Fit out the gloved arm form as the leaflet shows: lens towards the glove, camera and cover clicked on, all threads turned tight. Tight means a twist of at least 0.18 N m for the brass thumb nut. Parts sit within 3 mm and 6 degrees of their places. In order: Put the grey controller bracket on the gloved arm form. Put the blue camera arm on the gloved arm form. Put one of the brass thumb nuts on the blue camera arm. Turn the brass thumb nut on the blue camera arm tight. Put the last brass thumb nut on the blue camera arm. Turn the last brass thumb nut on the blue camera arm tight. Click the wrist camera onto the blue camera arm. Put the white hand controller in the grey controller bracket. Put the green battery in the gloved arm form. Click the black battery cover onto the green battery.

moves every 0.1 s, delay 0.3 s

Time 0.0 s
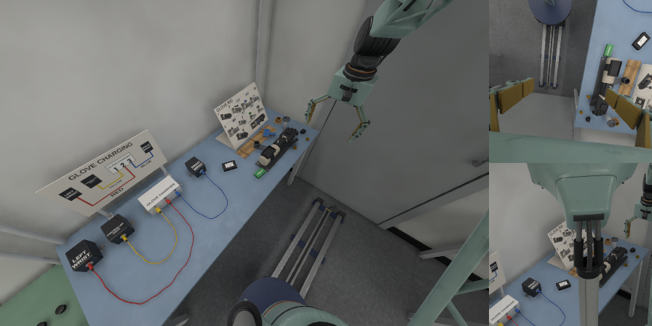C553 R588618387500600500423500564177e567460297 E539553

hold
B502500503
B507500511
B513500523
B520499535
B526499545
B532498553
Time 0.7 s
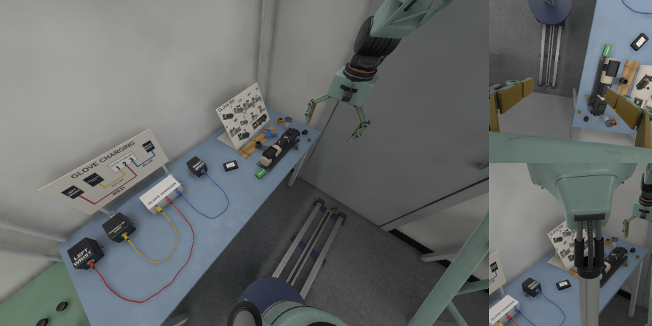C553 R588618387500600500423500564176e567460296 E539553

B537496561
B541494568
B544491573
B545488576
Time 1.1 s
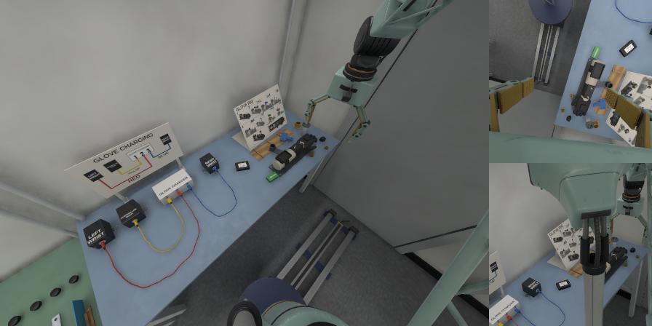C553 R588618387500600500423500564176e567460295 E539553

B545485577
B544483577
B542481575
B538479571
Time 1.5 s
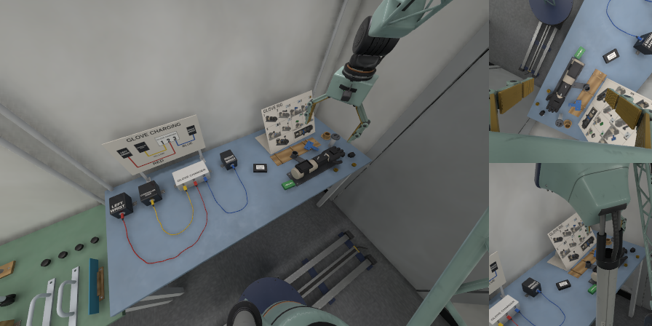C553 R588618387501600499423501564176e567460295 E539553

B534479565
B529481558
B524482550
B518485542
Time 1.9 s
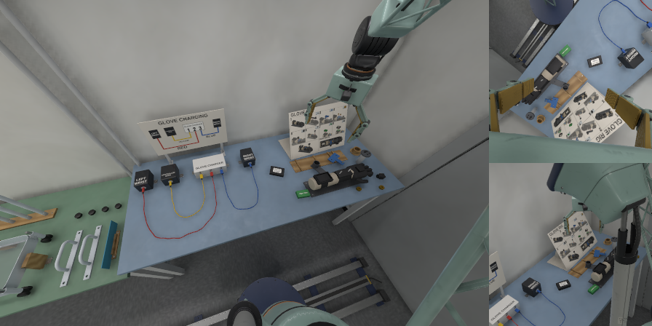C553 R588618387501600499423501564176e566460296 E539553

B513488531
B508492519
B503497508
hold
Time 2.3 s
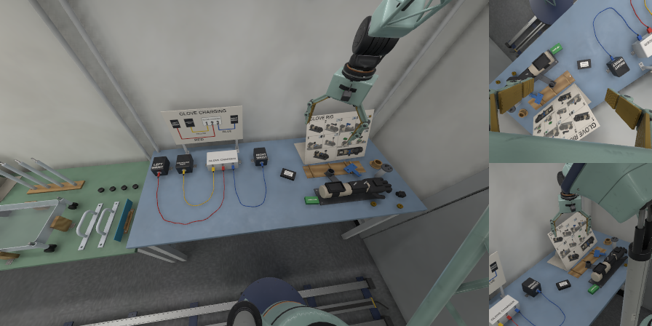C553 R588618387501600499423501564176e566460297 E539553

hold
hold
hold
hold
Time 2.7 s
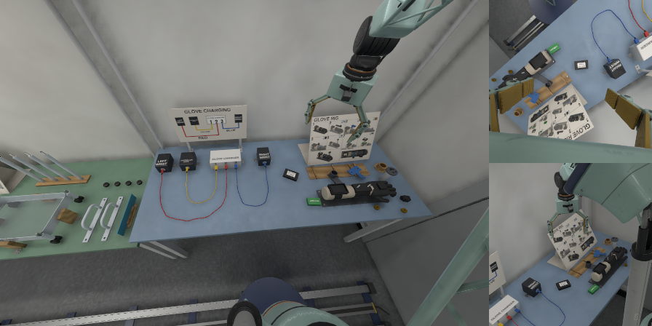C553 R588618387500600500423500564176e567460297 E539553

E494499
E473496
E442490
E408485
E382480
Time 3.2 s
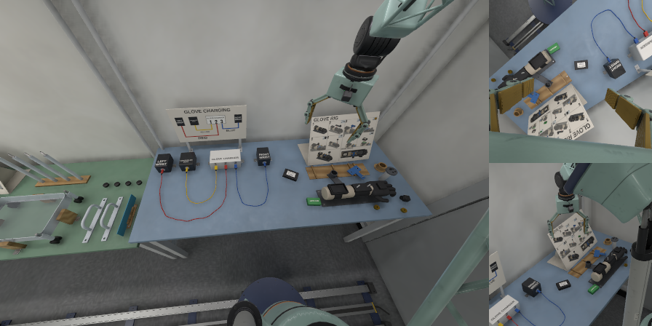C553 R588618387500600500423500564176e566460297 E539553

E368478
E369478
E384481
E413485
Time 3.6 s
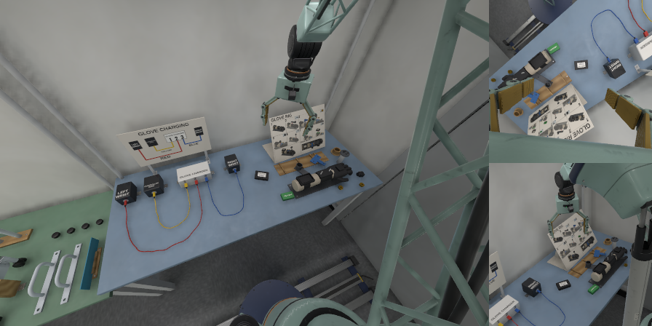C549 R532619407500600500406500535176e542461315 E520550

E449491
hold
hold
hold
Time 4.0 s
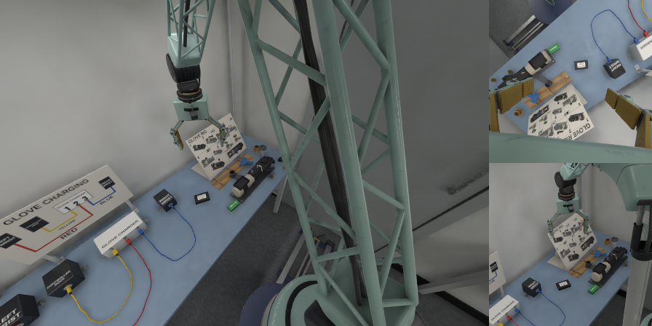C544 R440621400500600500401500483176e494463325 E490545

hold
hold
hold
R505509504500496500460
R511520509500490500460
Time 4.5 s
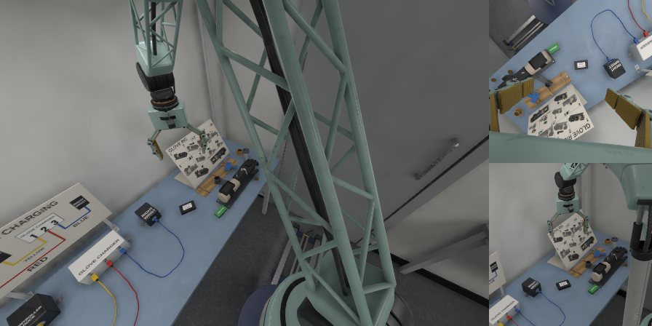C544 R427621395500600500403500475176e487463324 E486544

R518534516500485500460
R522541519500481499460
R525547522500478499460
R526550524500477500460
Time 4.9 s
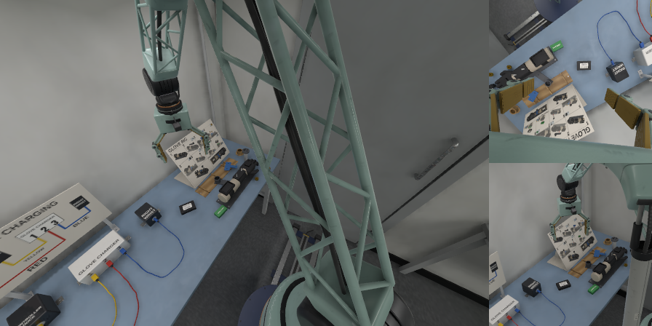C544 R430627397500600500406500465170e486464327 E486544

R528550524500477500460
R528550523501477500460
R527550522501477500460
R528551523501477499460
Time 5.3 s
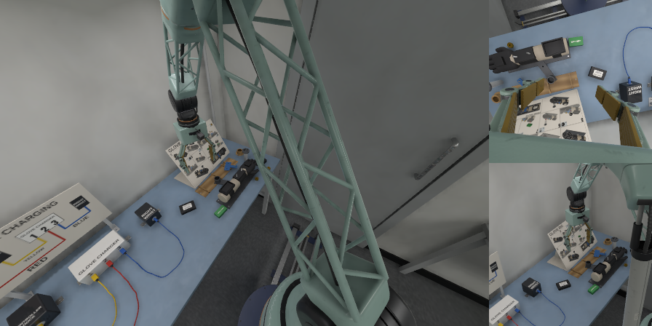C544 R441648407501600498423499436137e485474342 E486544

R527551523501477499460
R525549522501478500460
R522542519502481500466
R518534515502484500500
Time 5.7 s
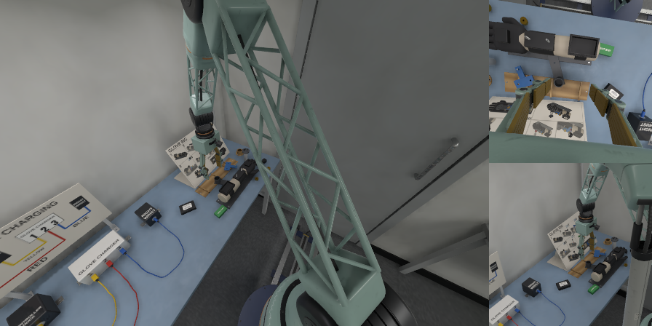C544 R453671417502600497451498413098e485488359 E486544

R513524511502488500500
R508515508502493500500
R504507503501497499500
R502501500501499499500
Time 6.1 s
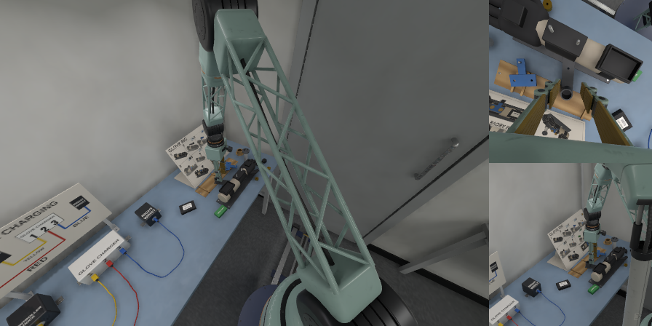C544 R462688425502600497477497403057e487501373 E486544

R500500500
hold
R500502500
R500511499
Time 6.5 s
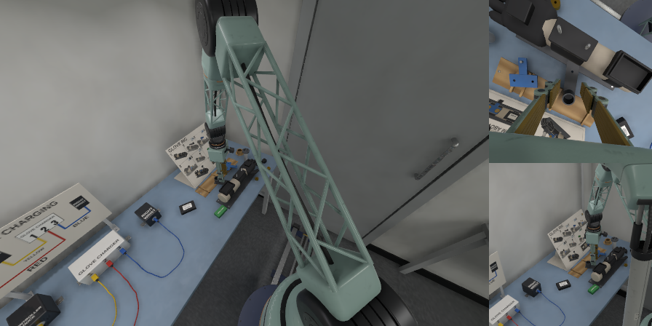C544 R464691426503600498482498402057e487504375 E486544

R500521499
R500524500
R501520499
R501515499
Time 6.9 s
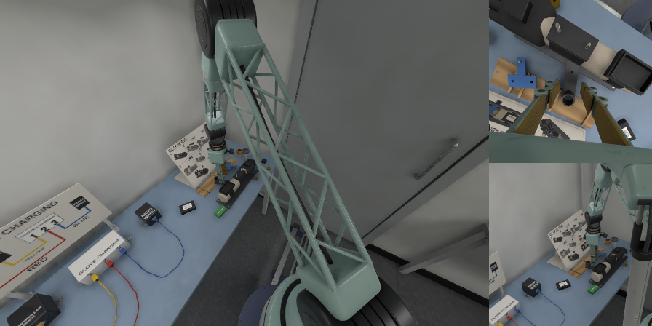C543 R464694426503600498481499402057e486505376 E486544

R500511500
R500505500
hold
hold
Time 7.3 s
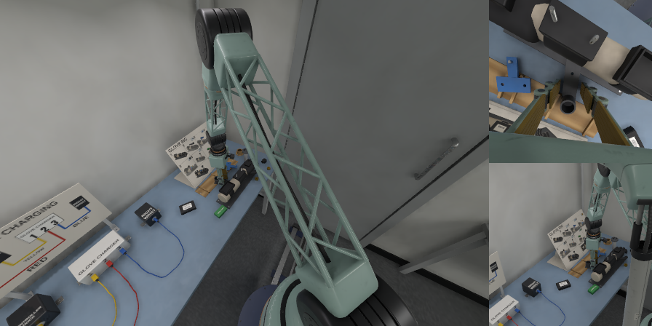C544 R464703426503600498481498402057e485512380 E486544

hold
R500500500501500500460
R500500500501500500460
R500500500500500500460
R500500500500500500460
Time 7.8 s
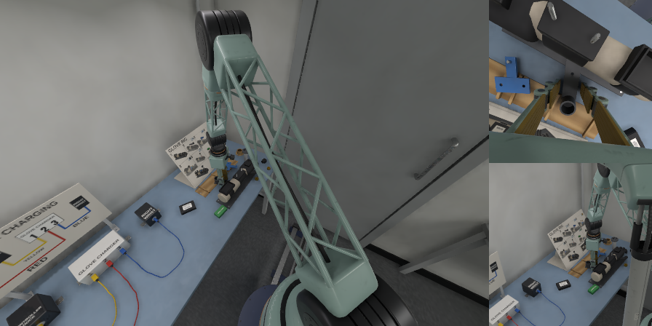C544 R464704426503600498481499402057e484513380 E486544

R500500500500500500490
R500500500500500500490
R498498501500500500490
R495495502
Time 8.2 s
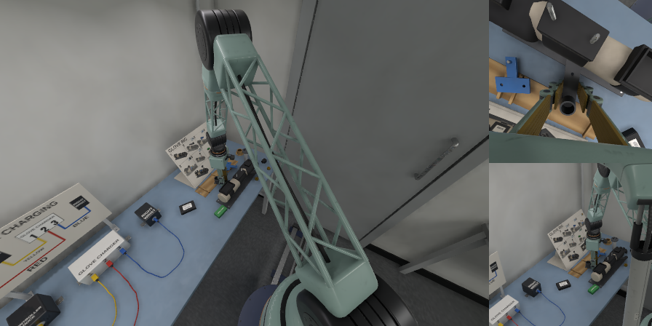C544 R464703426503600499481499402039e484513380 E486544

R489494503
R481497505
R474500507
R466500511501498504500
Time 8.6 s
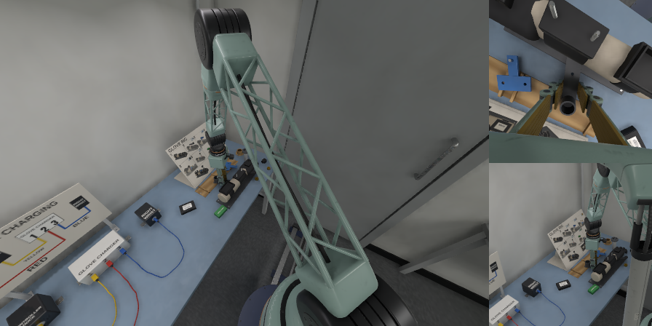C544 R462702426503600499481500402039e484512380 E486544

R473500507
R483489505
R491474502501504502500
R497466501501511502500
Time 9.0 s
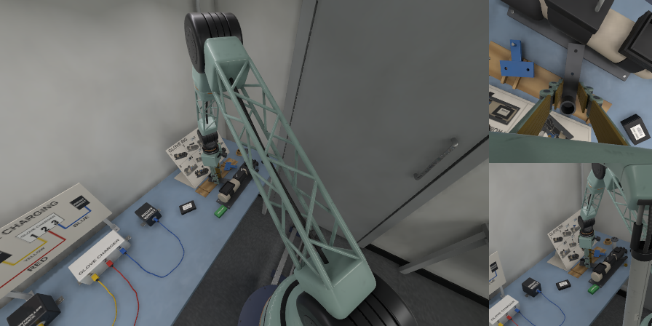C544 R453701429504600499481500402039e479514378 E486544

R501459500500520500500
R505449501500529500500
R513448504500535500500
R526455507499538500500
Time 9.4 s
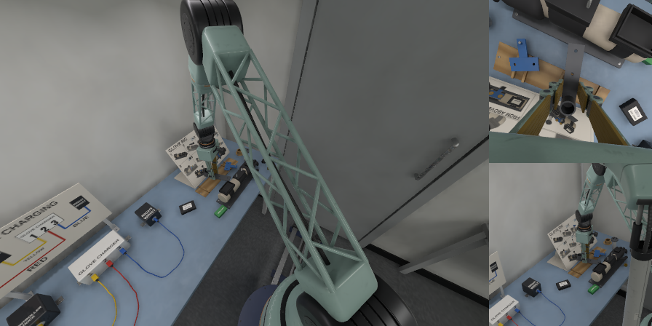C544 R449690430502600500469500405039e479508374 E486544

R538466511499539500500
R547474513500540500500
R552477514500540500500
R552477514500540499500
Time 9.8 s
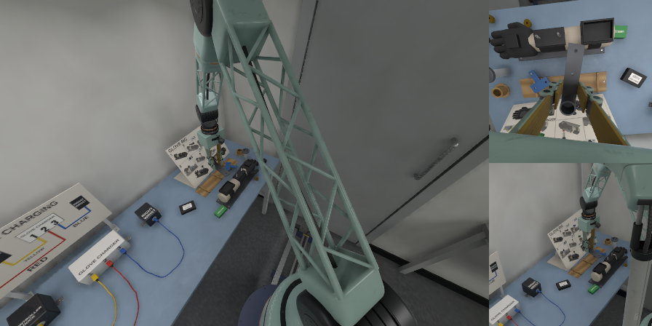C544 R457669432501600500425501434039e488494366 E486544

R548483513500539499500
R543493511500539498500
R532507509500535498500
R519519505500529499500
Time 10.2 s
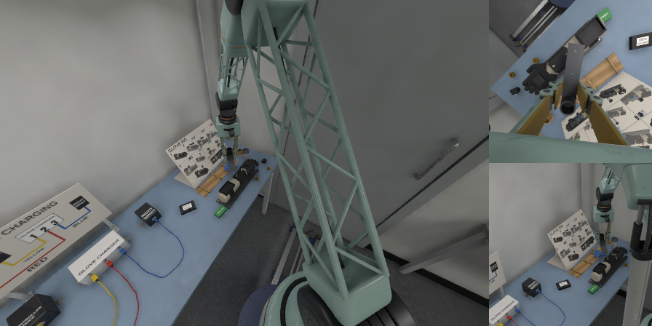C544 R479658438499600500400499491039e504485365 E486544

R508524503501522499500
R503522501501515499500
R500515500501509499500
R500510500501505500500
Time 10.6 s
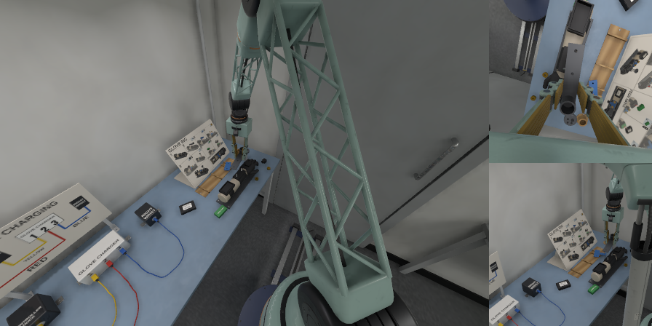C544 R491663441499600499408500540039e512486369 E486544

R500505499500503500500
R500502500
hold
hold
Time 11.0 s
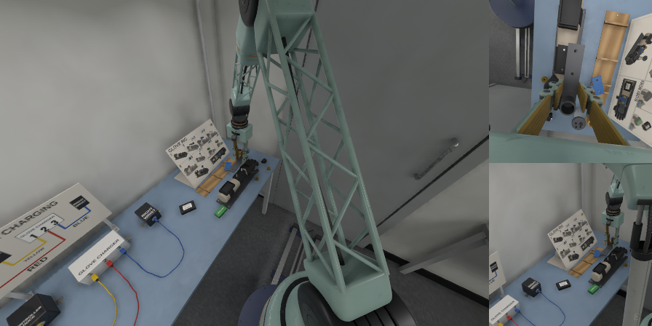C544 R492669441500600500414500552039e511490372 E486544

hold
R504501497
R509503494
R512505492
R513505492499499501500
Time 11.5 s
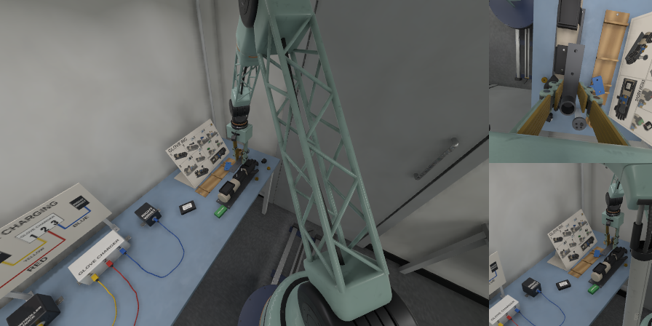C544 R492669441500600500415500552039e511491373 E486544

R510504494
R507503496499500500500
R503505498
R501507499
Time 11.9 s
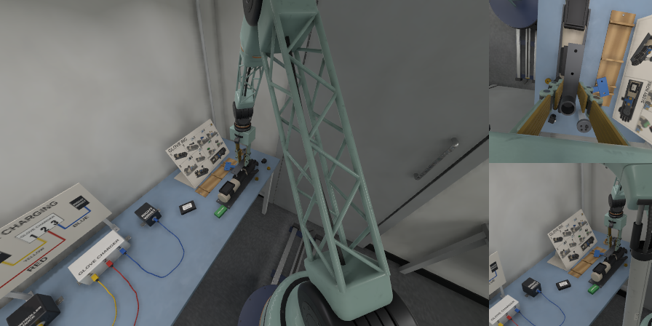C544 R496671438499600500414499552039e514490373 E486544

R500510500
R499512500
R500512500
R500510500
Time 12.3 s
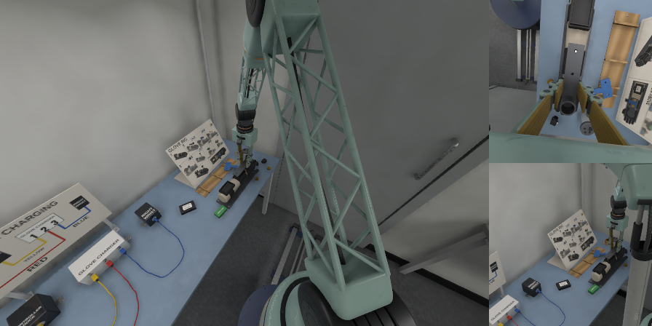C544 R498674437499600499414500552039e515492375 E486544

R500506500
hold
hold
hold
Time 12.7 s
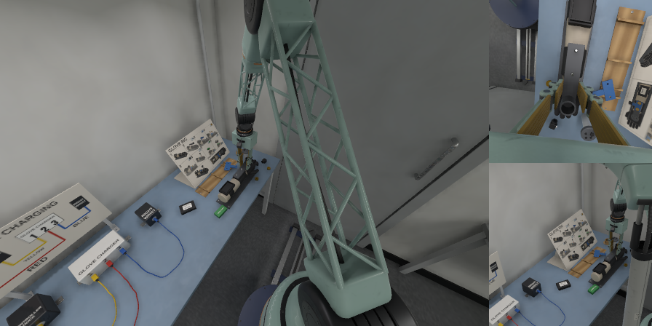C544 R498679437499600499414500552039e514494377 E486544

R500501500500500500540
R500501500500500500540
R500501500500500500540
R500500500500500500540
R500499500500500500538
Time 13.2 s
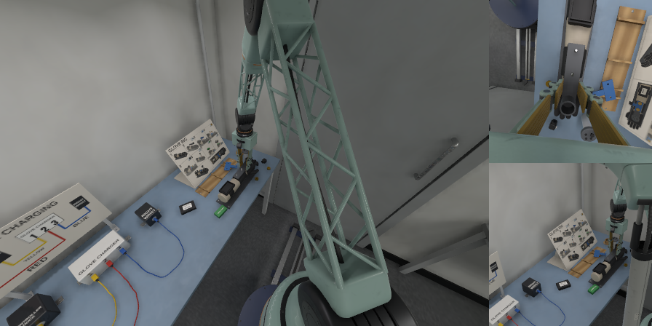C544 R498679437499600499414500552039e514494377 E486544

hold
hold
hold
R500498500
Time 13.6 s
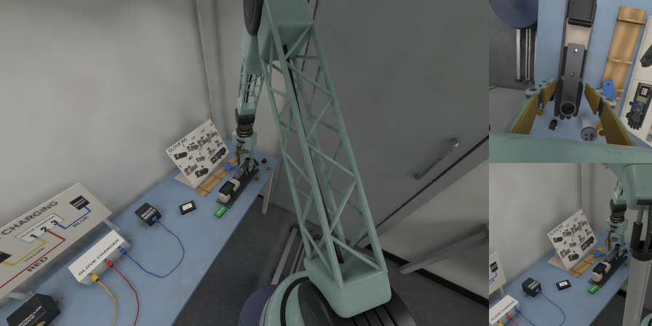C544 R498679437500600499414500552083e514494377 E486544

R499489501500501500500
R497480503500504500500
R489474509500512500500
R481475516500521500500
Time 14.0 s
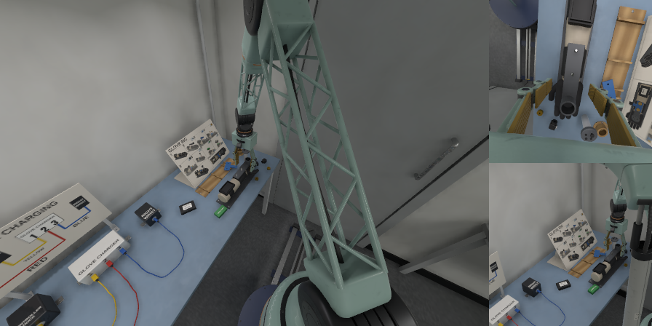C544 R498679437500600499414500552101e514494377 E486544

R472490523500528499500
R467509528500532499500
R463526530500533500500
R464532529501533500500
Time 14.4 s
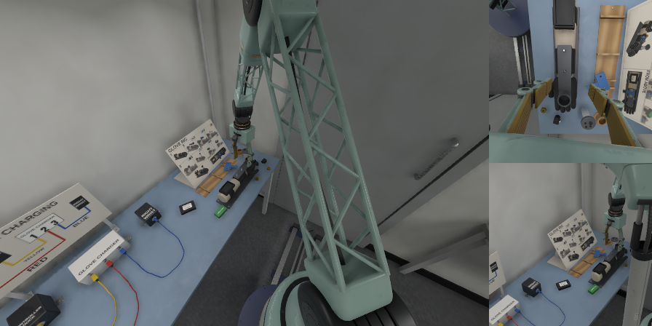C544 R493668441499600500425500566100e513490373 E486544

R466533528502531501500
R469532525502528501500
R477528518502523501500
R484524512503519501500
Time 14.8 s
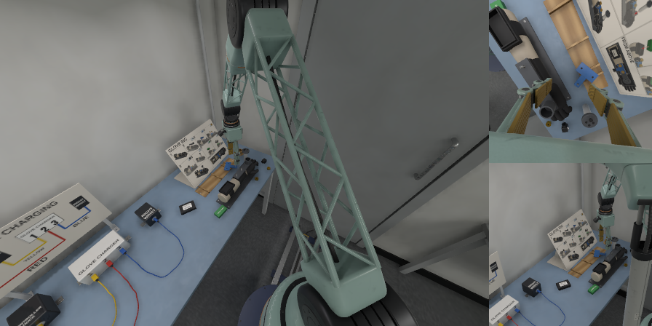C544 R478676453501600498466502594101e502503381 E486544

R493519506503514501500
R498513502502509501500
R499508501
R500503500
